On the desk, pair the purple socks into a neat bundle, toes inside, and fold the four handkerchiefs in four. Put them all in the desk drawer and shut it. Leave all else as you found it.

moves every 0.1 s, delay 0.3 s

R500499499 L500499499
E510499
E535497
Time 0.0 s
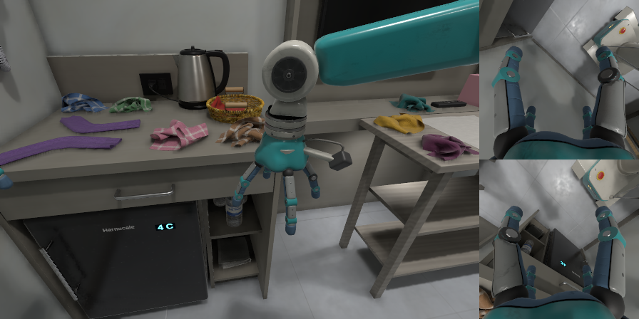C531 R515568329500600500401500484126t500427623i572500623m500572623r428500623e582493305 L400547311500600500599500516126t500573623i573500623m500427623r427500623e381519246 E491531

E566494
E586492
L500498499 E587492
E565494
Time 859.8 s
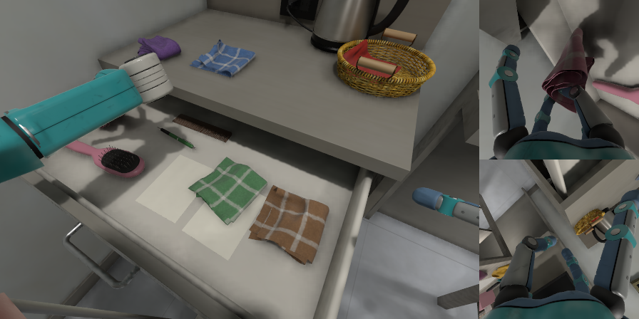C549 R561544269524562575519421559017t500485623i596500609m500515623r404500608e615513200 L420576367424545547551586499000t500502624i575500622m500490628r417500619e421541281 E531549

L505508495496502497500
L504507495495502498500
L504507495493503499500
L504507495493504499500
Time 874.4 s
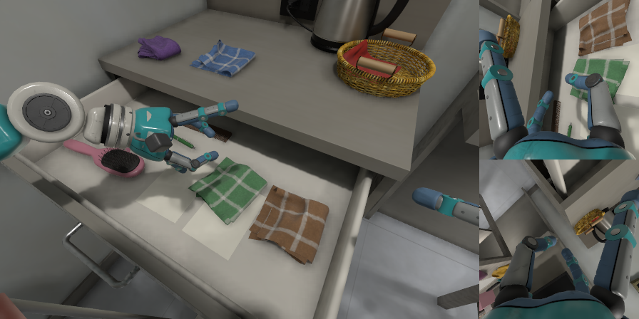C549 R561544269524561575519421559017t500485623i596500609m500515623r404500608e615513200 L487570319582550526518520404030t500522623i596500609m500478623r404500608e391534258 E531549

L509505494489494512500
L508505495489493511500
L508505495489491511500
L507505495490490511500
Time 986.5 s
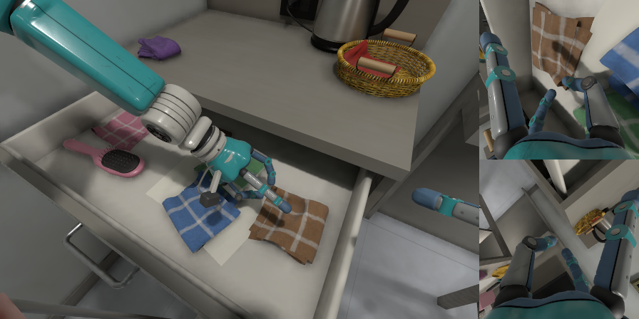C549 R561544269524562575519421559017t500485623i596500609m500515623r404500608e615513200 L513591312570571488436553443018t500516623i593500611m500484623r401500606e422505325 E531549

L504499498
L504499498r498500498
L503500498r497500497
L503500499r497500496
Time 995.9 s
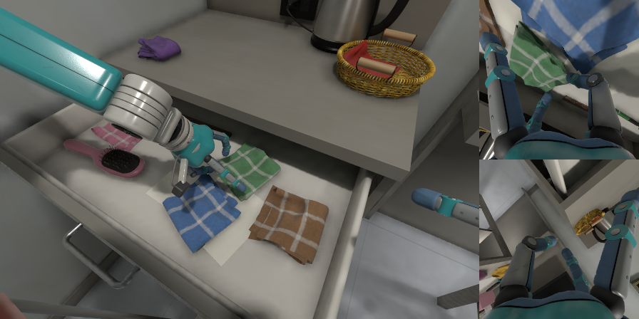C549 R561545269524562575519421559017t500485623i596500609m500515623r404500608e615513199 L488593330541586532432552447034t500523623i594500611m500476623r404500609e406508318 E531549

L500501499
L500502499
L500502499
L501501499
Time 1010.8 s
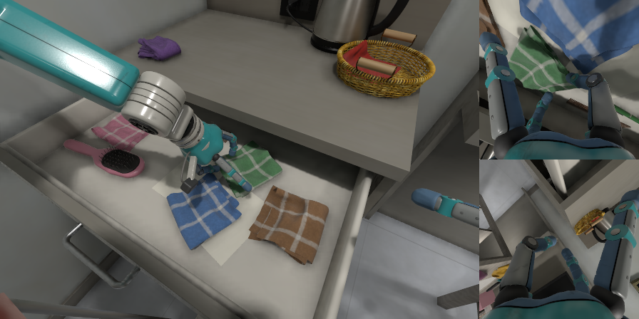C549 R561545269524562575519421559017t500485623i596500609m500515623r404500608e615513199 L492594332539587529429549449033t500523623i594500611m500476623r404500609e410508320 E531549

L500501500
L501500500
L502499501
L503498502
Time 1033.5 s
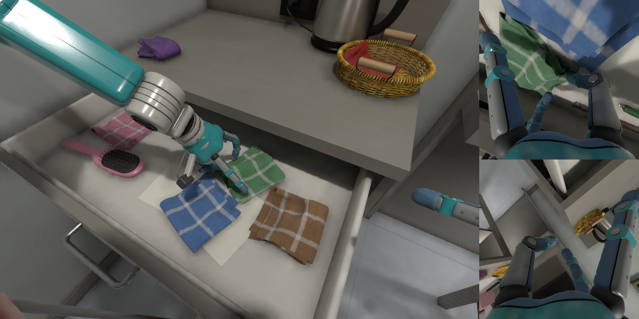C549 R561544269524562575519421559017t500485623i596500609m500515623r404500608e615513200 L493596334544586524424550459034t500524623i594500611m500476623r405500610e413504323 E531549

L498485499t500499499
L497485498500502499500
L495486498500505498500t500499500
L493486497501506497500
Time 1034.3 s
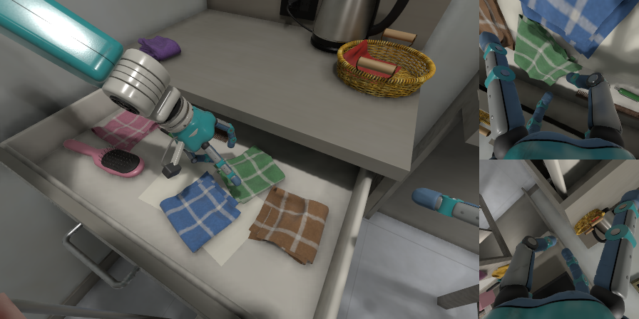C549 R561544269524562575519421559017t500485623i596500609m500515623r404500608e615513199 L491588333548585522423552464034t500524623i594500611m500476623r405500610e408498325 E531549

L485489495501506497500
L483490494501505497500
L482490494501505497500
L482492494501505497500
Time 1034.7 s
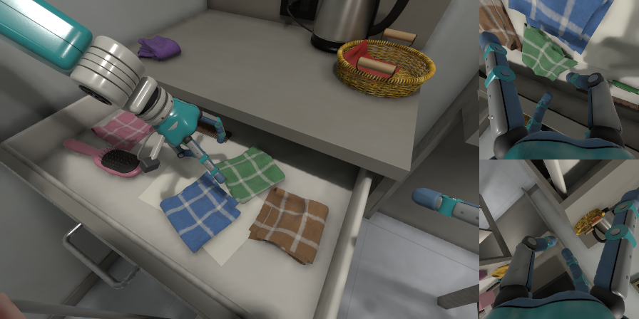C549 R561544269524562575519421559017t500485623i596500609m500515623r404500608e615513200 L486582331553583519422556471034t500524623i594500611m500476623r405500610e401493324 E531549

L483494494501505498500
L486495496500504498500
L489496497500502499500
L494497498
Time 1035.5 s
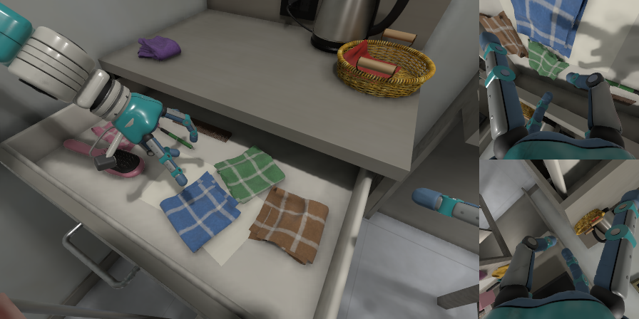C549 R561544269524561575519421559017t500485623i596500609m500515623r404500608e615513200 L474577327560579514423561482034t500524623i594500611m500476623r405500610e389485319 E531549

L505499496501507503500t500498500m500502500
L505499495501509504500t500495498i502500498m500506498r499500499
L506500494500511506500t500502501i503500497m500498501
L507500494500512506500t500501501m500499501r498500498
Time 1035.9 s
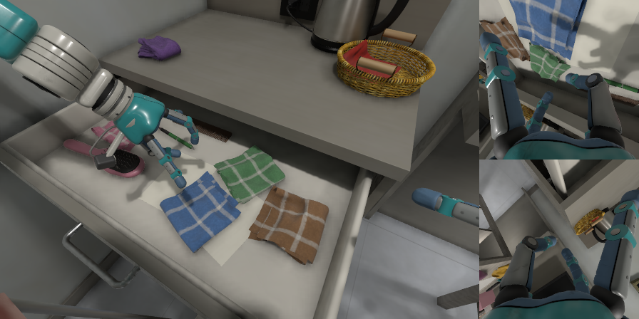C549 R561544269524562575519421559017t500485623i596500609m500515623r404500608e615513200 L475578327559580510421560486029t500521622i593500611m500479622r405500610e391484321 E531549

L508500494501512506500t500502501
L507501495501512506500
L507501495501511506500
L508501495500511507500
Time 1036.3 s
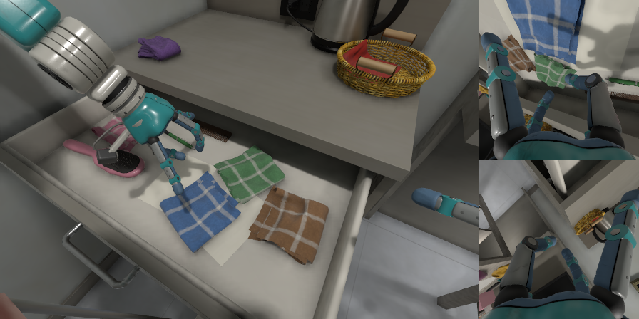C549 R561544269524562575519421559017t500485623i596500609m500515623r404500608e615513200 L477578324553585502415553501029t500521623i593500611m500479623r406500610e400479327 E531549

L508502494500512507500
L508502495501513506500
L508502495501512506500
L508502495501512506500
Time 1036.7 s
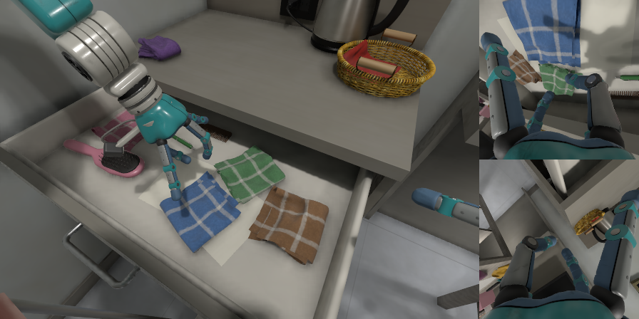C549 R561544269524562575519421559017t500485623i596500609m500515623r404500608e615513200 L481579321544590494412544517029t500521623i593500611m500479623r406500610e413474333 E531549

L508502495501512506500
L508502495502512506500
L509502496503512505500
L510503496504512505500
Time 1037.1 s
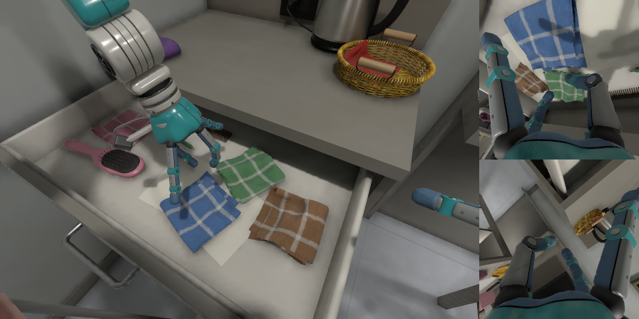C549 R561544269524562575519421559017t500485623i596500609m500515623r404500608e615513200 L484581319534593488413536534029t500521623i593500611m500479623r406500610e431468337 E531549

L510503496504511505500
L510504496504512505500
L511504497504512505500
L512505497504512505500
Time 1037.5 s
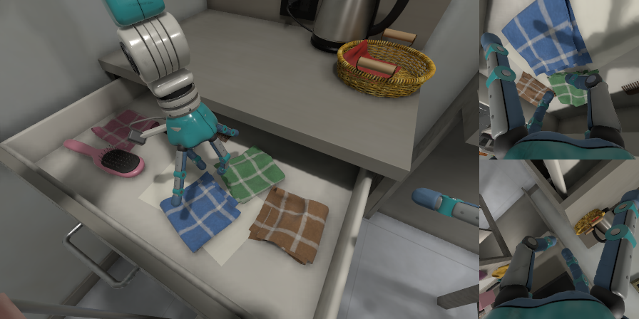C549 R561544269524562575519421559017t500485623i596500609m500515623r404500608e615513200 L488582317525596487418528549029t500521623i593500611m500479623r406500610e448465336 E531549

L511506498504512505500e529503489
L510506499504512504500e519506492
L509507499504512504500e517507492
L509507499504512505500e518508491
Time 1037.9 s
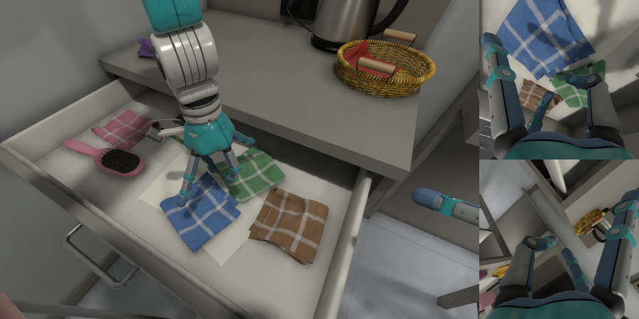C549 R561544269524562575519421559017t500485623i596500609m500515623r404500608e615513200 L493585316514598490428517567029t500521623i593500611m500479623r406500610e466463331 E531549

L509508500504510504500e516509491
L507510501503508503500e511510493
L506510503503507502500e503514497
L506511502503505502500e498517500
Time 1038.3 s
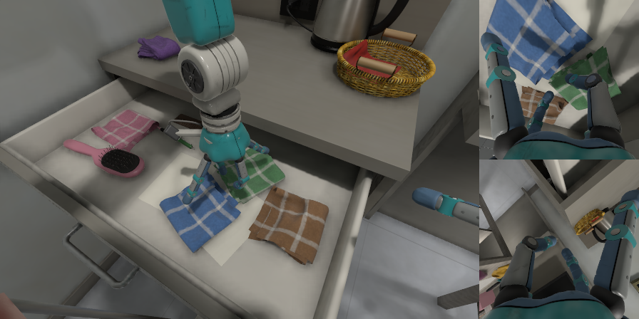C549 R561545269524562575519421559017t500485623i596500609m500515623r404500608e615513200 L497589316506600494440508579029t500521623i593500611m500479623r406500610e474466328 E531549

L505510502502504501500e496515501
L503507502501503501500e497511500
L501503502e498506500
Le499502500
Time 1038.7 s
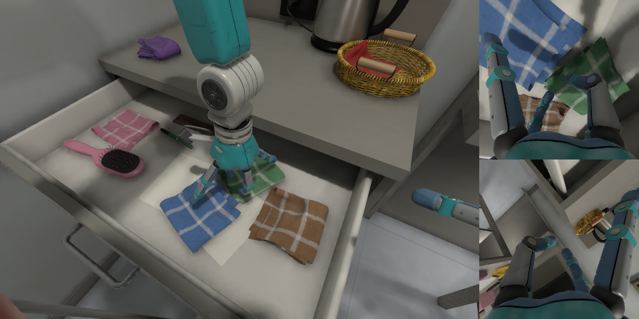C549 R561545269524562575519421559017t500485623i596500609m500515623r404500608e615513199 L500594317502600498447503585029t500521623i593500611m500479623r406500610e476472326 E531549

hold
hold
hold
Le498502501
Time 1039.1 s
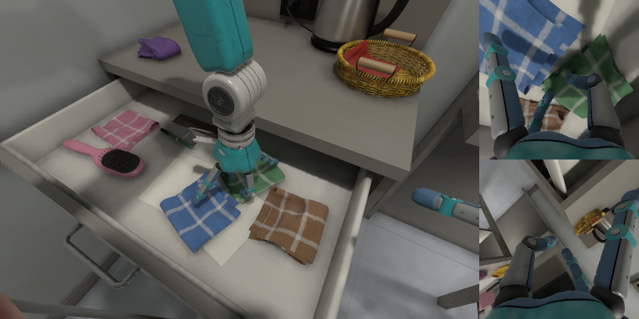C549 R561544269524562575519421559017t500485623i596500609m500515623r404500608e615513200 L500596318501600498449502586029t500521623i593500611m500479623r406500610e475475326 E531549

L500500500501500500500e493504503
L499501500e493506503
L500501500e495505502
L500501500e494505502
L500501500e494506502
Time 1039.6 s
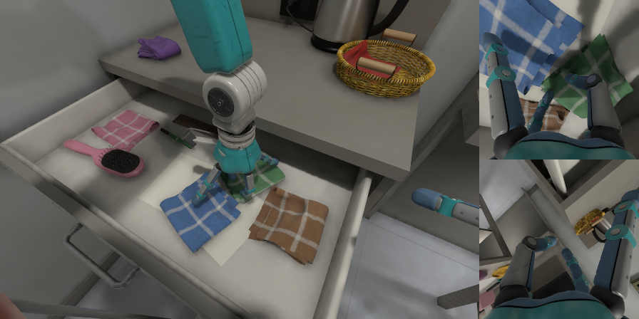C549 R561545269524562575519421559017t500485623i596500609m500515623r404500608e615513199 L500596318501600499449501586029t500521623i593500611m500479623r406500610e474476327 E531549

L499501499e494506502
L499501499e493506502
L500500500500499500500e493506502
L500501500e493506502
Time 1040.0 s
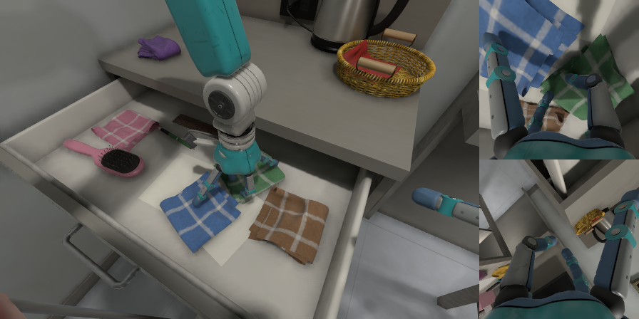C549 R561544269524561575519421559017t500485623i596500609m500515623r404500608e615513200 L500597318501600499449501586029t500521623i593500611m500479623r406500610e472478327 E531549

Le493506502
L500501500
L500501500e494506501
L500501499e493507501
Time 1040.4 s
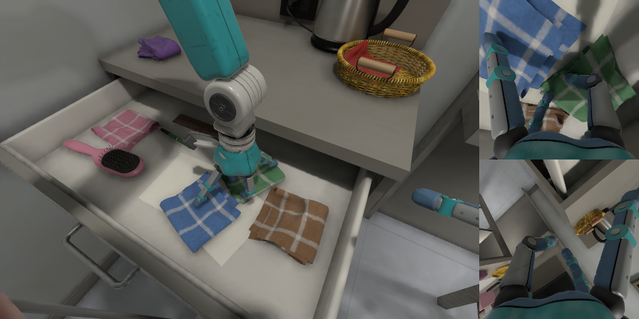C549 R561545269524562575519421559017t500485623i596500609m500515623r404500608e615513199 L500598318501600499448501585029t500521623i593500611m500479623r406500610e469480328 E531549

L499501500e493506501
L499501500e493507501
L500498499e501499500
Lt500501501e506497499
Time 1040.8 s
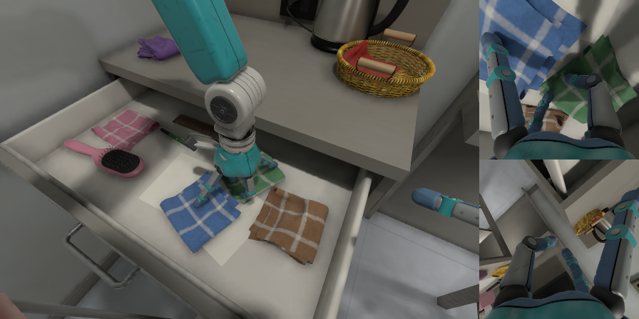C549 R561545269524561575519421559017t500485623i596500609m500515623r404500608e615513199 L500599318501600499448501585029t500521623i593500611m500479623r406500610e466483329 E531549

L500499499
hold
hold
hold
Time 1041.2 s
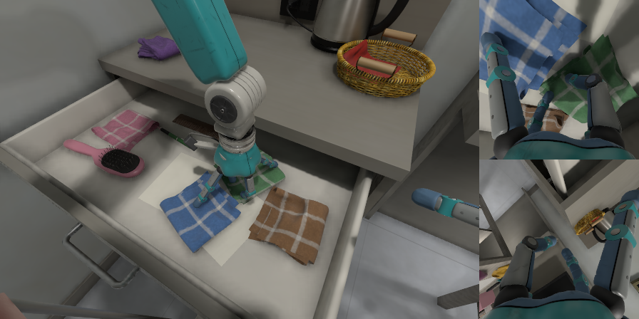C549 R561545269524562575519421559017t500485623i596500609m500515623r404500608e615513199 L500599318501600499448501585029t500521623i593500611m500479623r406500610e466482329 E531549

Lt500495500m500505500
L499500500
Lt500494500m500505500
L500501499t500494500m500505500
Lt500495500m500505500
L500500498500500500500t500495500m500505500
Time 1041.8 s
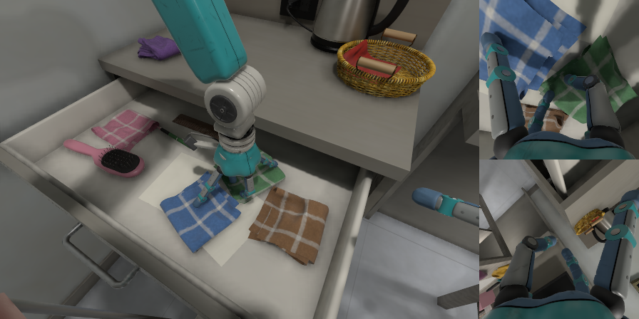C549 R561544269524562575519421559017t500485623i596500609m500515623r404500608e615513200 L500599318501600499448501585023t500518623i593500611m500481623r406500610e466482329 E531549

Lt500495500m500506500
Lt500495500m500506500
Lt500495500m500506500
L499501500t500494500m500507499
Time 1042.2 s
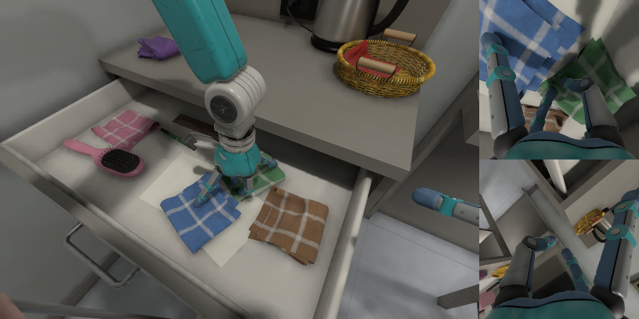C549 R561544269524561575519421559017t500485623i596500609m500515623r404500608e615513200 L500599318501600500448501585013t500512623i593500611m500486624r406500610e466482329 E531549

Lt500494499m500502499
Lt500494499
L499501499t500496498i503500497m500507497
Lt500494496i501500499m500513494r501500500
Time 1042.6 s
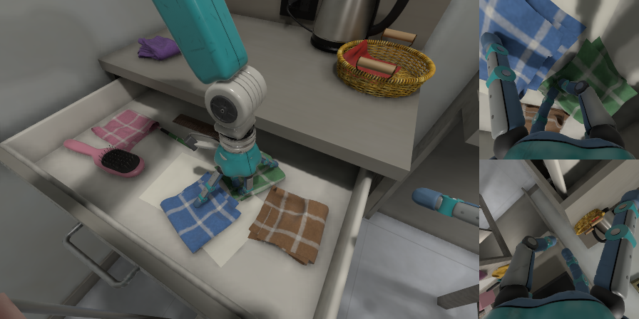C549 R561544269524561575519421559017t500485623i596500609m500515623r404500608e615513200 L501599318501600499448501585003t500507624i593500611m500491624r406500610e466482329 E531549

Lt500492494i498500502m500517492r504500503
L499500499i496500503r506500505
Li495500503r505500504
Li496500503m500514492r503500502
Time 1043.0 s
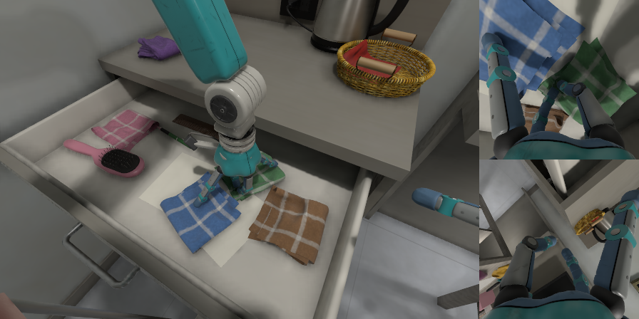C549 R561544269524562575519421559017t500485623i596500609m500515623r404500608e615513200 L500599318501600500448501585000t500505624i592500612m500491624r407500611e466482329 E531549

L499501499i494500504
Li494500504r502500501
Li496500502r503500502
Li498500501r504500502
Li498500501r504500502
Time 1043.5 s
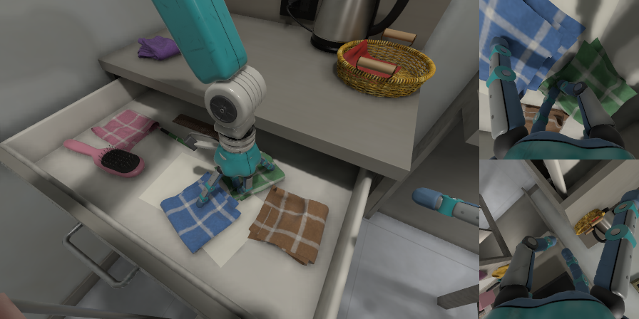C549 R561544269524562575519421559017t500485623i596500609m500515623r404500608e615513200 L500599318501600499448501585000t500506623i587500616m500492624r414500617e466482329 E531549

Li496500502
Lr504500502
Lr504500502
Li497500501
Lr503500501
Li497500501
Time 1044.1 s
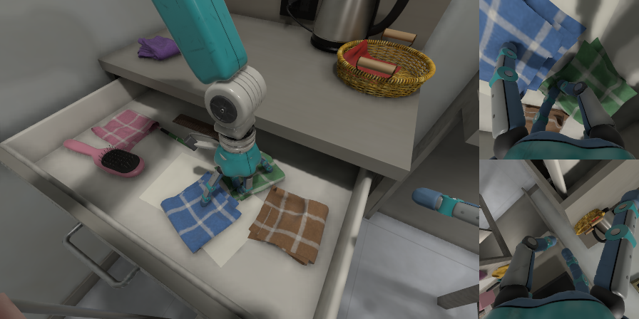C549 R561544269524562575519421559017t500485623i596500609m500515623r404500608e615513200 L500599318501600499448501585000t500506623i579500620m500493624r421500620e466482329 E531549

Lr502500501
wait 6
L499499500
L499499499500499500500e495504501
L499499499e492505502
L500498499e492503502
L500498499500500501500e494504501
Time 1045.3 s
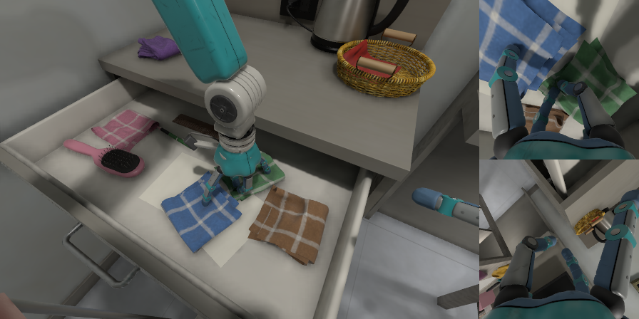C549 R561544269524562575519421559017t500485623i596500609m500515623r404500608e615513200 L500599318501600499448501585000t500506623i576500622m500493624r425500622e466482329 E531549

L500498499e493504501
L501498499e493504501
L501499498e496504500
L501499497e497502500
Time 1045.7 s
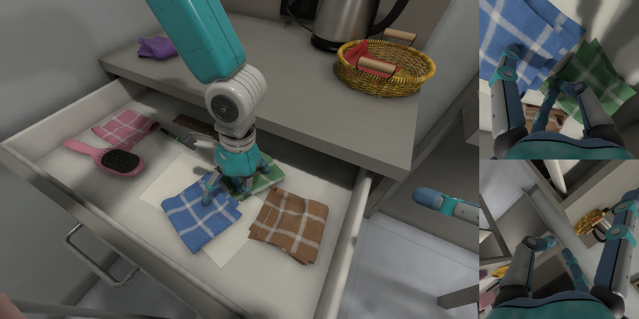C549 R561544269524562575519421559017t500485623i596500609m500515623r404500608e615513200 L500598318500600499447501585000t500506623i576500622m500493624r425500622e462484330 E531549

L502499497
L502499497
L501499497
hold
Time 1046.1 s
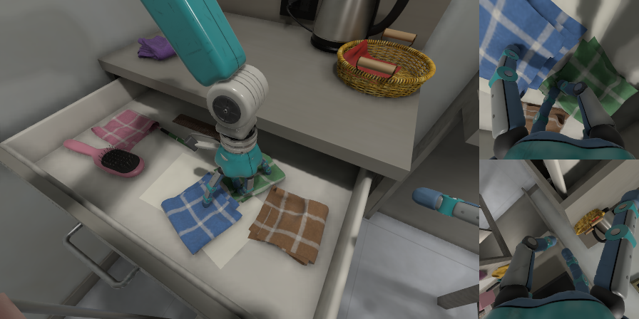C549 R561544269524561575519421559017t500485623i596500609m500515623r404500608e615513200 L501598317500600499447501585000t500506623i576500622m500493624r425500622e461486330 E531549

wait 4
L501499499
L501500499
hold
L500500500
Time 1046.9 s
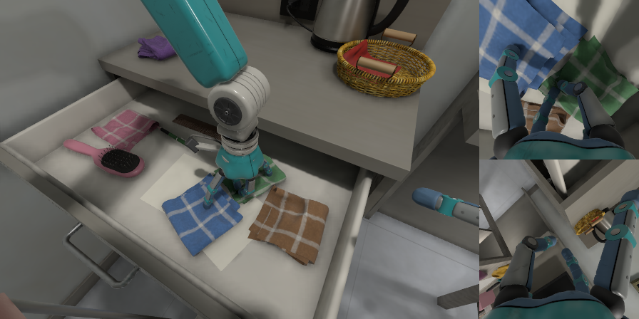C549 R561544269524562575519421559017t500485623i596500609m500515623r404500608e615513200 L501598316500600499447501585000t500506623i576500622m500493624r425500622e461486330 E531549

L500500500500500499500
L500501499
L500499500500500500500
hold
